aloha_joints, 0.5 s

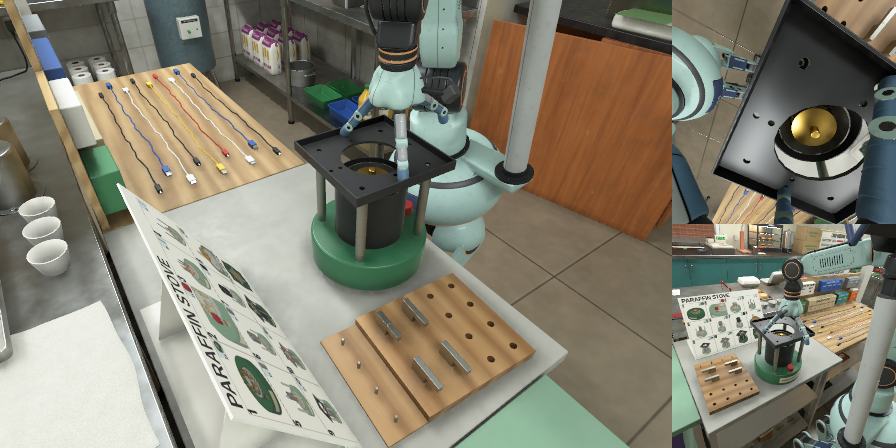R joints -36 -7 110 -3 72 40, 270 199 237, -9 0 -100, 99 -5 -9, 142, tips 0 -109 127, 88 51 137, -88 50 137. Torso joints 216. Base. Camera 740 706 627, -43 -64 -64, -83 56 0
[-0.627, -0.116, 1.924, -0.056, 1.264, 0.691, 1.00, 0.000, -0.109, 0.127, 0.088, 0.051, 0.137, -0.088, 0.050, 0.137, 0.216, 0.000, 0.000, 0.000]

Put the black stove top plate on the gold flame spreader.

[-0.628, -0.119, 1.959, -0.059, 1.221, 0.698, 1.00, 0.000, -0.109, 0.127, 0.108, 0.056, 0.112, -0.108, 0.055, 0.112, 0.216, 0.000, 0.000, 0.000]
